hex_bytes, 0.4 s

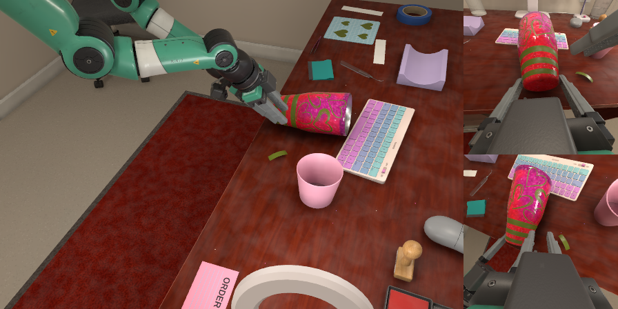R 80 581 700, 53 83 18, -12 28 -95, 26. L 82 639 783, 77 48 -42, -41 -14 -90, 76. Base. Camera 675, -5 71 70, 100 7 0

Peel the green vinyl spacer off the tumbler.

73B9877BE8958284B6ADD8008008008008008002B0800800800
